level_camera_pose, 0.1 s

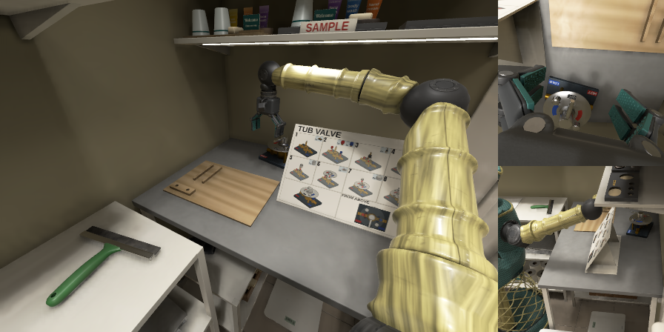R 77 300 782, 0 100 1, -75 0 66, 112. Base. Head -30 31. Camera 496, 0 52 86, 100 0 0
R519575445500600501425500566112 B500500500 E500500

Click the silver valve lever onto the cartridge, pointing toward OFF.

R518575444500600500425500566112
